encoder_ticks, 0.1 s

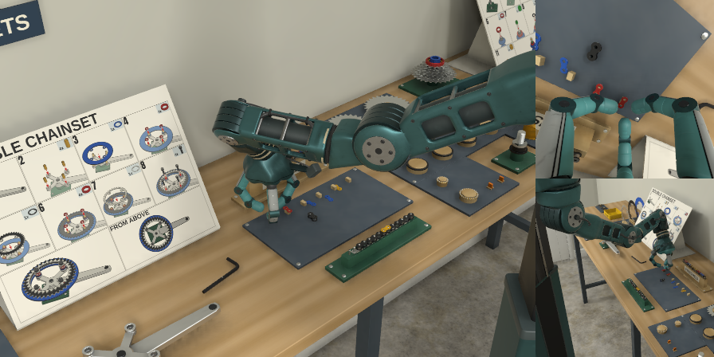R joints -75 51 43 -36 -112 -68, 273 481 23, 0 0 -100, -69 72 0, 23, tips 0 -20 136, 17 10 136, -17 10 136. Torso joints 691. Base. Camera -808 364 843, 82 9 -56, 9 -100 -3
1198,2629,2535,1634,771,1276,23,0,-20,136,17,10,136,-17,10,136,691,0,0,2048

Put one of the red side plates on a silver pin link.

1197,2631,2514,1637,788,1285,23,0,-20,136,17,9,136,-17,10,136,691,0,0,2048
